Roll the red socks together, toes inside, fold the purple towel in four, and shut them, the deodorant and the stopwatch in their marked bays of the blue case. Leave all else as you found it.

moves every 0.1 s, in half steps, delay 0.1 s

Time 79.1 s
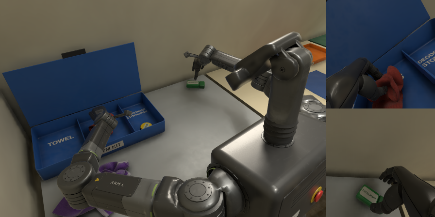C540 R542675536486599509502491600070t515505624i521589625m504589625r487590621l472591608e605633451 L424685445479590538543543421009t514473625i520449626m504449626r487451623l472410609e441640329

L512508477523500512500t502485496i500507497m500501498r500496500l500504501
Lt501493498i501494500m500492499r500492500l502514501
Lt501498500i500487500m500486500r500485499l500517501
Lt501500500i500490499m500488499r499488499l500513500
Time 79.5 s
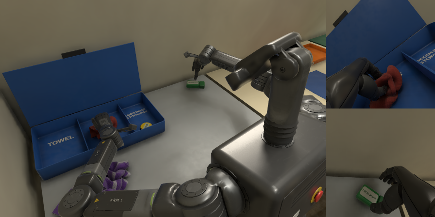C540 R542675536486599509502491600070t515505624i521589625m504589625r487590621l472591608e605633451 L426687441472581552538559429011t515472624i521446626m504445626r487447623l473416610e443650321

Li500490498m500492499r500492499
Li500493499m500497500r501496500l500504499
Li500498500m500501500r501499500l500503499
Lt500498500i500498500m500499500r500501500
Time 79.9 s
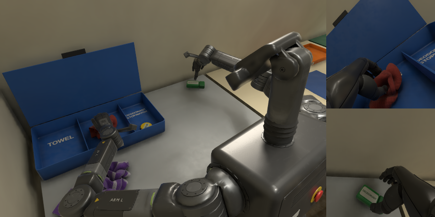C540 R542675536486599509502491600070t515505624i521589625m504589625r487590621l472591608e605633451 L426687442472581552538559429024t515472624i521433625m504433625r487434622l472430610e443650321

Lt500494499i500502500m500500499r500503500l500504500
Lt500490497i500504499m500501499
Lt501489497i500505499m500503499
L501496496m500502500
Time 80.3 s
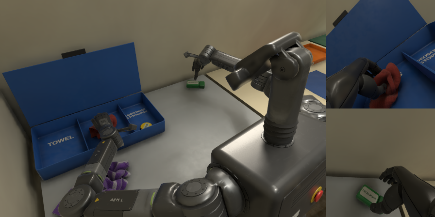C540 R542675536486599509502491600070t515505624i521589625m504589625r487590621l472591608e605633451 L426687442472581552539559429017t515466623i521434625m504433624r488436622l472435609e443650321

L510494480t500499500i500501500m500500501r500498500l500498500
L518488466t500507502i500498501m500498501r500496500l500495500
L519476462493500495500t499517502i500491501m500492501r500491500l501489500
L516462468484500491500t500521501i500486500m500487500r500487500l500486500
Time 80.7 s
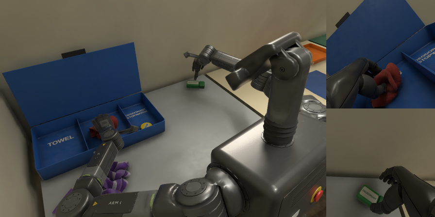C540 R542675536486599509502491600070t515505624i521589625m504589625r487590621l472591608e605633451 L428686437472581551539559429020t515468624i521433625m504432625r488433622l472431609e442650318

L509450482477500486500t500518500i500489500
L503448495473500485500t500508500r500493500l500494500e484424524
L500442500470500484500t500501500i500499500
L502436498468500484500
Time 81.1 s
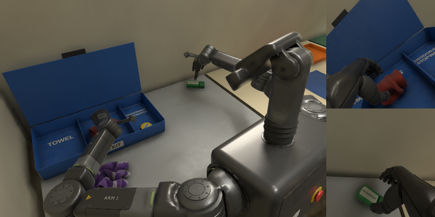C540 R542675536486599509502491600070t515505624i521589625m504589625r487590621l472591608e605633451 L430677434480591537543542420052t515487624i521421625m504420625r488421622l472419610e438639317

L506432491468500482500
L511426484468500482500
L514424479470500482500
L512426479472500483500
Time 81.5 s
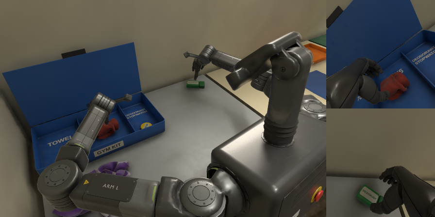C540 R542675536486599509502491600070t515505624i521589625m504589625r487590621l472591608e605633451 L431663431491598516547518414050t515486624i521421625m504420625r488420622l472418610e437625323

L509452486482500489500
L505480495
L502498498
L500498498500500500500
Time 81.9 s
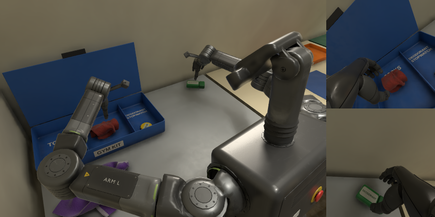C540 R542675536486599509502491600070t515505624i521589625m504589625r487590621l472591608e605633451 L433655429498600505548505412050t515486624i521421625m504420625r488420622l472418610e438618326

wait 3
R502496498 L502498500
hold
hold
L502498498
hold
hold
R504520499494508511500 L495492466498488498500e496488478
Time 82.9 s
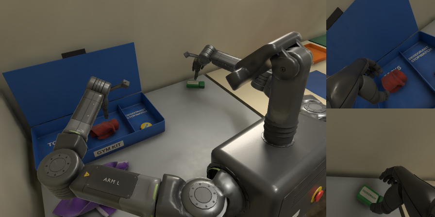C540 R542675536486599509502491600070t515505624i521589625m504589625r487590621l472591608e605633451 L433656429498600505548505412050t515486624i521421625m504420625r488420622l472418610e438618326

R508542498490514520500 L491486436495474495500
R508556498490512520500 L488480419495466495500
R506556499493508516500 L488482419495466495500
R502556498496506509500 L486482419495466493500
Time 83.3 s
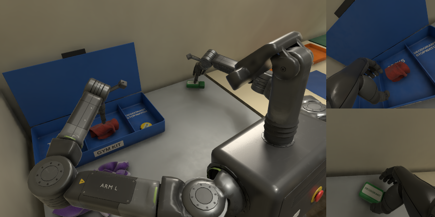C540 R543684536475597504510498599070t515505624i521589625m504589625r487590621l472591608e606637451 L431653416500600502563502422050t515486624i521421625m504420625r488420622l472418610e437616319

R502548498t500503500i500497500m500497500r500497500l500495501 L486482421495466493500
R502526498t500508500i500492500m500492500r500491500l500489501 L488482421493466493500
R502508500500500500500t500512500i500488500m500488500r500488500l500486500 L488482421493466495500
Rt500511500i500488500m500488500r500488500l500489500 L488482421493466493500
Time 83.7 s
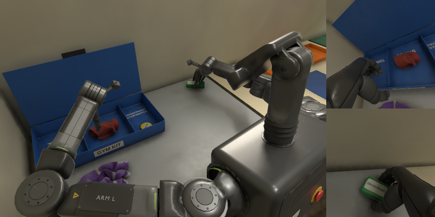C540 R543692536473596504512500599059t515510624i521583625m504584625r487584621l472582610e605641449 L428650400504600499580496440050t515486624i521421625m504420625r488420622l472418610e436615309

Rt500510500i500488500m500488500r500488500l500496500 L489484425495468493500
Rt500502500i500499500m500500499r500496500 L492488453495480497500
Rt501513498i500497499m500501499 L498494482498492498500
R502498498t501524495i500493498m500499498r501498500
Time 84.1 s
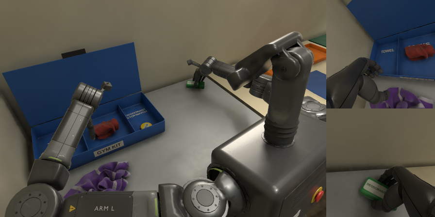C540 R542692536473596503512500599049t515512625i521577626m504576625r487575622l472576609e604641449 L426647388508600497589492455050t515486624i521421625m504420625r488420622l472418610e436614301

Rt501524495i500490498m500496499r501498499
Rt500524496i499485498m500492499r501496499l500499500
Rt499522496l500496500
Rr500497499
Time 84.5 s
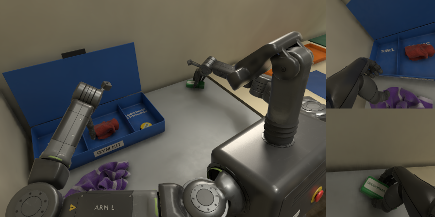C540 R543692536473596503512500599047t516516624i521578625m504577625r488576622l472576609e605641449 L426648388508600496589491456050t515486624i521421625m504420625r488420622l472418610e436614301

Rt500524495l501499500
hold
R503474495
R506436491
R505402487e529458511
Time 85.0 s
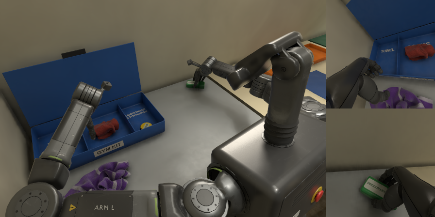C540 R543691536473596503512500599047t516515625i520577626m503576625r487576621l473575609e605641450 L426648388508600496589491456050t515486624i521421625m504420625r488420622l472418610e436614301

R502392481500498500500t499524495r500498500 Le500494500
R488402470500490500500
R462418455500478500500
R441446438500468500500
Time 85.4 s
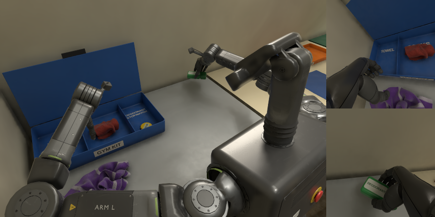C540 R542672532473596503510499600047t516515625i520577626m503577625r487576621l473575609e611633452 L427647388508600496589491456050t515486624i521421625m504420625r488420622l472418610e436613301

R425472431500464500500
R421492430498462500500
R417498431498460500500e471502500
R419496431500460500500t499524495i500486498m501494499l499500500e469500498
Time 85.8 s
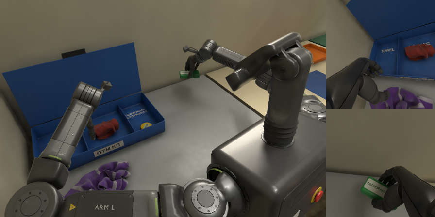C540 R528665519473596496486500599047t515515625i520577626m503577625r487576621l473575609e610632452 L426648388508600496589491456050t515486624i521421625m504420625r488420622l472418610e436613301

R418496429500460500500e465504497
R418498429500460500500e458508496
R419500431500460500500e453504497
R417496431500460502500e448500494
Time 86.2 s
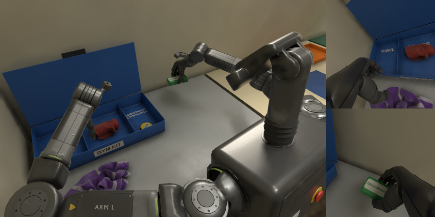C540 R511665504476596489458500591047t515515624i521577626m504577626r487576622l472576609e603633451 L427648388508600496589491456050t515486624i521421625m504420625r488420622l472418610e436613301

R416496429500460502500e444498493
R418496429500462500500e438502488
R421500430500462500500e432500487
R419498431498462500500
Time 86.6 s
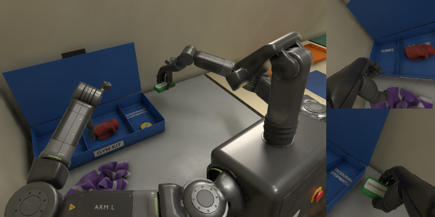C540 R494665490480596483434500575047t515515624i521577626m504577626r487576622l472576609e592633450 L426648388508600496589491456050t515486624i521421625m504420625r488420622l472418610e436613301

R419496431498460500500
R419496431500460500500
R418496429500460502500
R426510435500464502500
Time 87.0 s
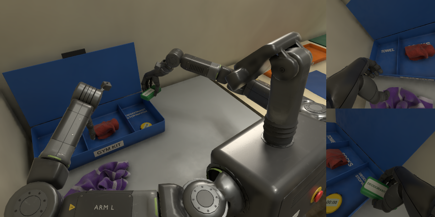C540 R477665475486596477416501554047t515515624i521577626m504577626r487576622l472576609e576632445 L426648388508600496589491456050t515486624i521421625m504420625r488420622l472418610e436613301

R436530444500470502500
R458554462500480500500
R482572479500490500500
R499578496
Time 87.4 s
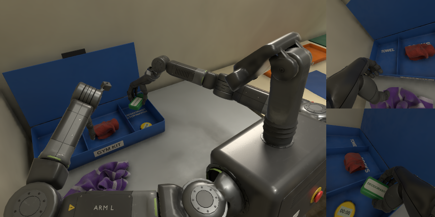C540 R463671464491596474406501534047t515515624i521577626m504577626r487576622l472576609e561633436 L426648388508600496589491456050t515486624i521421625m504420625r488420622l472418610e436613301

R504574499t499524495i500486497l501499500
R504562499
R502550500
R504534499
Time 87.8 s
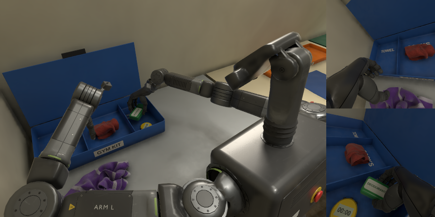C540 R463687463491596474406500533047t514515624i521577626m504577626r487577622l472576609e559640433 L426648388508600496589491456050t515486624i521421625m504420625r488420622l472418610e436613301

hold
hold
hold
hold
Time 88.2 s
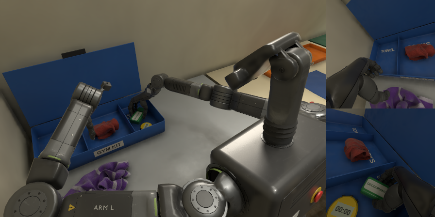C540 R463691463491596474406500533047t514515624i521577625m504577626r487577622l472576609e559642432 L426648388508600496589491456050t515486624i521421625m504420625r488420622l472418610e436613301

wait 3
R504496499
hold
Rt501524495i500487498l499499500
hold
hold
R504498499t500512498i500493499m500497499r500498500
Rt499500500i500499500m500499500r500500501l501500500
Rt500499500i500501500m500501500r500501500l500501500
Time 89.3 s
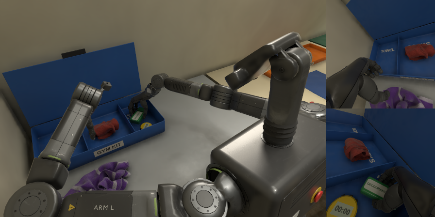C540 R463691464491596474406500533048t514514624i521577626m504577625r487577622l472576609e559642432 L426648388508600496589491456050t515486624i521421625m504420625r488420622l472418610e436613301

Rt500499500i500502500m500502500r500502500l500502500
Rt500499500i500503500m500503500r500503499l500503500
Rt500498500i500503500m500503500r500503500l500504500
Rt500494500i500506500m500507500r500507500l500510500
Rt501496500
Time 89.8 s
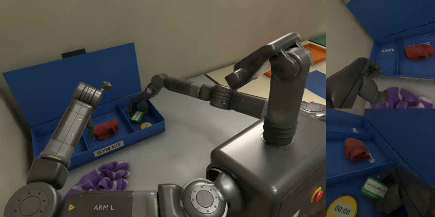C540 R463691464491596474406500533055t514511625i521581626m504581626r487580622l472580609e559642432 L426648388508600496589491456050t515486624i521421625m504420625r488420622l472418610e436613301

Rm500504500
hold
R504478497
R503442495502498500500e509474516
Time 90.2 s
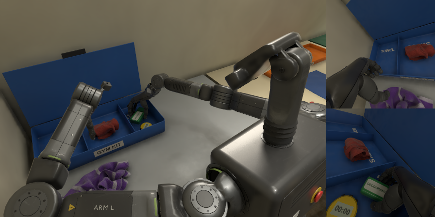C540 R463691464491596474406500533062t515508625i521585626m504586626r487585622l472588609e558642432 L426648388508600496589491456050t515486624i521421625m504420625r488420622l472418610e436613301

R506412489506496499500e517462525
R508398478510494498500
R510402459512490498500t500506500i500495500m500494500r501495500l500495500
R508412439514486497500t500505500i500494500m500493500l500493500
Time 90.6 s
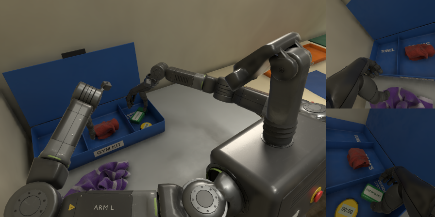C540 R463674461493597479405500531062t515508625i521585626m504585626r487585622l472588609e562636436 L426648388508600496589491456050t515486624i521421625m504420625r488420622l472418610e436613301

R506436419514482497500t500509500i500496500m500498500r500495500
R501464404512478500500t500501500m500498500r500498500l500500499
R499486394508478500500t500504500i500496500m500495500r500495500l500497500
R498496390507478503500t500503500i500497500m500498500e498504498
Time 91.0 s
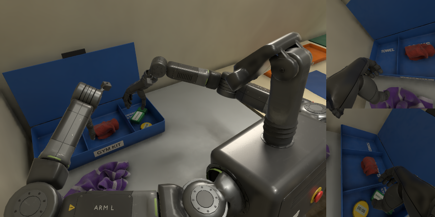C540 R464664444496599487402498518050t515515625i521580626m504580626r488580622l472582609e566632440 L426648388508600496589491456050t515486624i521421625m504420625r488420622l472418610e436613301

R498498390507478503500t501516498i499491499m500496499
R498498390509478502500t500501500i500499500m500499500
R498498390509478502500t500508498i500495499m500495499l500499500
R498498390509478502500t499494500i500502500m500499500
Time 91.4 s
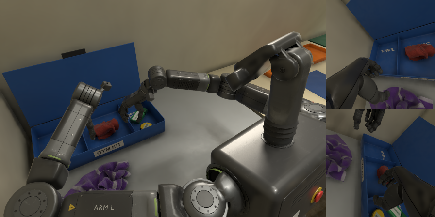C540 R463664422496600493400496502037t515523624i521574625m504576625r488576622l472579609e565633439 L426648388508600496589491456050t515486624i521421625m504420625r488420622l472418610e436613301

R499500392507478503500
R498502390506478501500t500494501
R499518404506482501500
R500546429504486501500e482520481
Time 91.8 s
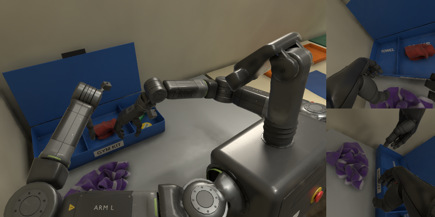C540 R462664400496600497401495487041t515518624i521575625m504575625r488576622l472578609e560634435 L426648388508600496589491456050t515486624i521421625m504420625r488420622l472418610e436613301

R502572459502492502500
R503582483
R504566497
R502534502
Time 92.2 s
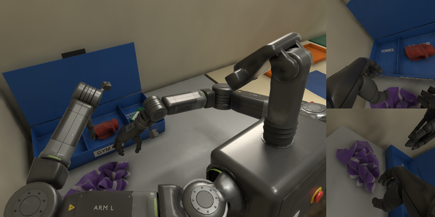C540 R462679392495600499402495482042t515518624i521575625m504575625r488576622l472578609e558641432 L426648388508600496589491456050t515486624i521421625m504420625r488420622l472418610e436613301

R502506500
hold
hold
R502522502
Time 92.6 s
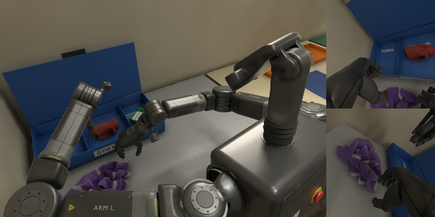C540 R462681392495600499402495482042t515518624i521575625m504575625r488576622l472578609e559643432 L426648388508600496589491456050t515486624i521421625m504420625r488420622l472418610e436613301

R501546504
R496554501 L502498500
R491540496e491514487
R483524485e479494486
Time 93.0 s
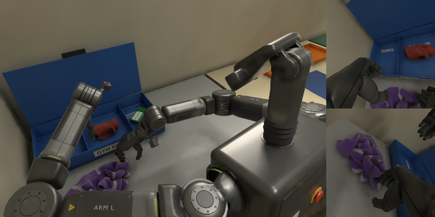C540 R461690393495600499402495482042t515518624i521575625m504575625r488576622l472578609e559647430 L426648388508600496589491456050t515486624i521421625m504420625r488420622l472418610e436613301

R478512482e473480485
R483510485e477486486
R490514492t500503500i500498500m500498500r500497500l500498500
R495512497t500505500i500496500m500495500r500495500l500495500
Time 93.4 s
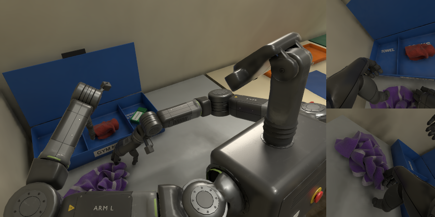C540 R457694390495600499402495482042t515518624i521574625m504575625r488576622l472578609e555645428 L426648388508600496589491456050t515486624i521421625m504420625r488420622l472418610e436613301

R498508498t500505500i500496500r500495500
R498508498500500500500t500505500i500497500m500496500r500495500l500495500
R498508498t500505500i500496500m500496500r500495500l500495500
R498508498500500502500m500496501r500495500l500495500
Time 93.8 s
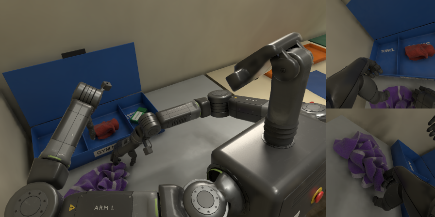C540 R456694389494600499402494482033t515521624i521569625m504569625r488569622l473572609e554646427 L426648388508600496589491456050t515486624i521421625m504420625r488420622l472418610e436613301

R498508498t500505500i501497501m500496501r500495500l500495500
R498508498t500506500i501497501m500495500r500495500l500495500
R498508498500500502500i500497501m500494500r500495500l500495500
R498508498t500506500i500495500m500495500r500495500l500495500
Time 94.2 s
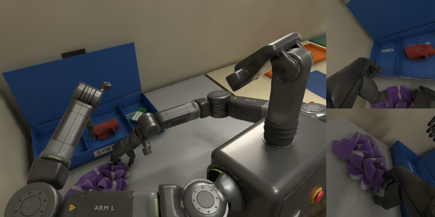C540 R454694389493600499402493482023t515526625i521564625m504563625r488563622l473565609e554646426 L426648388508600496589491456050t515486624i521421625m504420625r488420622l472418610e436613301

R498508498500500502500t500506500i500495500m500495500r500495500l500495500
R498508498498500502500t500506500i500495500m500495500r500495500l500494500
R500508498499500504500t500507500i500495500m500495500r500495500l500494500
R502508500t500507499i500495500m500495500r500494500l500494500
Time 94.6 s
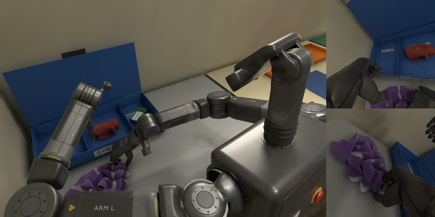C540 R453694389491600498402491482011t515531625i521558625m504556625r488556622l472558609e553646425 L426648388508600496589491456050t515486624i521421625m504420625r488420622l472418610e436613301

Rt500508499i500495500m500495500r500494500l500494500
Rt501508499i500494500m500495500r500494500l500494500
Ri500499500m500495500r500495500l500495500
Rt502508498i500495498m500498499
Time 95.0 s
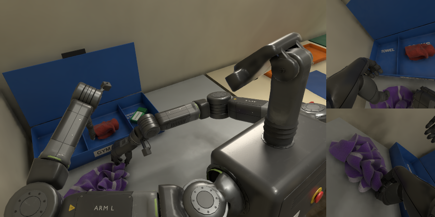C540 R453694389489599498402489482002t513535625i521554626m504550626r488549622l472551610e554647426 L426648388508600496589491456050t515486624i521421625m504420625r488420622l472418610e436613301

R506504501t503520493i499488495m500495497
R517480505t505530487i499482493m501493496
R528450509t506531485i498480492m501492496e511460526
R533426510e513436536
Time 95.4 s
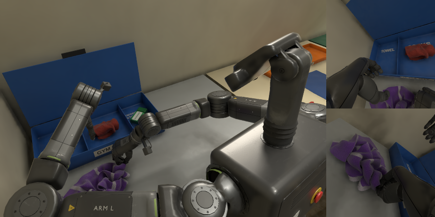C540 R454691389490599498402490482000t515547622i524549625m504548625r488547622l472549610e554646426 L426648388508600496589491456050t515486624i521421625m504420625r488420622l472418610e436613301

R530426508t504521489i495487494e512442530
R521454504i496486493
hold
hold
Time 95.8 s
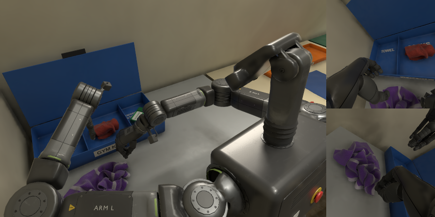C540 R459680391490599498402490482000t513548621i521549625m504549625r488547622l472549610e558636433 L426648388508600496589491456050t515486624i521421625m504420625r488420622l472418610e436613301

Rm501493496r500504500l500504500
hold
Rt504514493i500488495m500495497
Rt503506497i500493498m499498499
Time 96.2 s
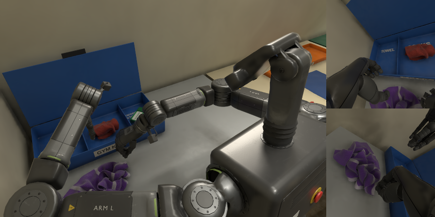C540 R459680391490599498402490482000t513548621i521550625m504549625r488550622l473552609e558636433 L426648388508600496589491456050t515486624i521421625m504420625r488420622l472418610e436613301

Rt501497500i500499500m499500500
Rt500494501i499501500m500501500
Rt500496501
hold
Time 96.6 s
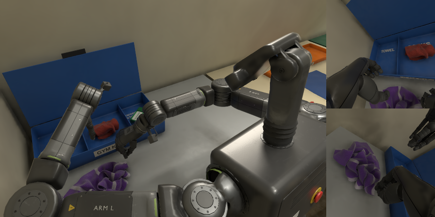C540 R459680391490599498402490482000t513545622i522549625m503549625r488551622l473553610e558636433 L426648388508600496589491456050t515486624i521421625m504420625r488420622l472418610e436613301

Rm500501501
Rt500498500
R502500500t500495500i501505502m499504501r500503500l499503500
R500500498t500485501i502519504m499513502r499511501l498511501
R497500496500502500500t501474502i502529503m499522502r500522501l498522501
R495500495t501474501i502528500m500522500r500525500l500522500
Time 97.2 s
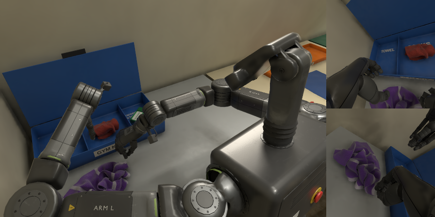C540 R459680390490599498402490482001t512538622i523553626m502555627r487555622l472557610e557636433 L426648388508600496589491456050t515486624i521421625m504420625r488420622l472418610e436613301

R495502495t501483500i499517498m501513499r501516499
R497502495500502500500t501493500i498508498m501509498r500508499l502509499
R497500495i498502499m501505499r500503499
R497500495
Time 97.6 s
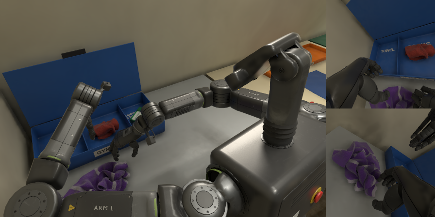C540 R457681390490600498402490483050t513513623i523580627m503577626r488578622l472579610e556637431 L426648388508600496589491456050t515486624i521421625m504420625r488420622l472418610e436613301

R497500495500502500500t501501501
R497500496i499500500
R497500496i499499499m501499499
R497502495500502500500
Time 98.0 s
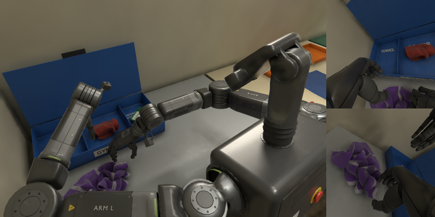C540 R456681389491600498402490484052t514513624i522580626m503580626r488580621l473582610e555637430 L426648388508600496589491456050t515486624i521421625m504420625r488420622l472418610e436613301

R497512495
R500530498
R502544500
R504546499
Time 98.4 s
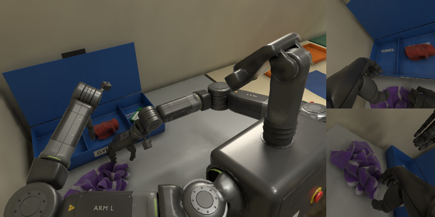C540 R455685388491600498402490485050t515514624i521579625m504579625r488580621l473582610e554639429 L426648388508600496589491456050t515486624i521421625m504420625r488420622l472418610e436613301

R502538500
R504532499
R502522500500500502500t500505500i500495500m500496500r500495500l500497499
R500510500
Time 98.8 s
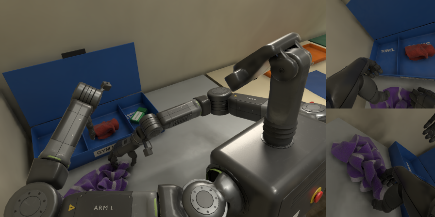C540 R455693388491600498402490485050t515514624i521579625m504579625r488580621l473582610e554644428 L426648388508600496589491456050t515486624i521421625m504420625r488420622l472418610e436613301

R498510500500500502500m500496500r500495500l500496500
R496510501i500496500m500496500r500495500l500494500
R494510501500500502500t501505500i500496500m500496500r500495500
R496510501501500504500i500496500m500496500r500495500l500495500
